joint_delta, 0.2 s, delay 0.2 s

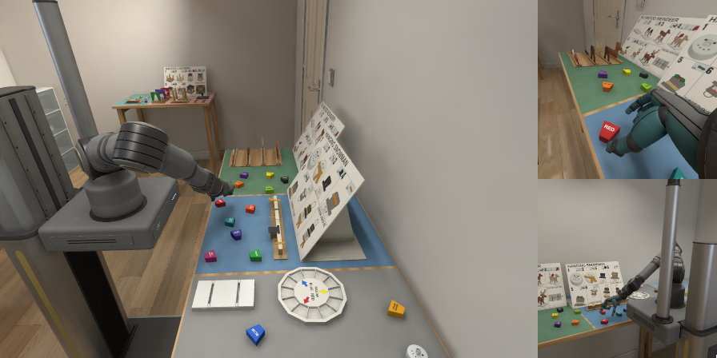R joints -130 -67 -124 139 5 -11 -48, 312 220 835, -32 46 -83, 82 57 0, 37, tips 12 5 105, 13 73 106, 5 36 63. Torso joints 580. Base. Camera 484 -692 1386, 0 88 -47, 100 -2 -2

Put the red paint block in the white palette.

R455429459477471450483494t500503500i500495500m500500500 B500500500
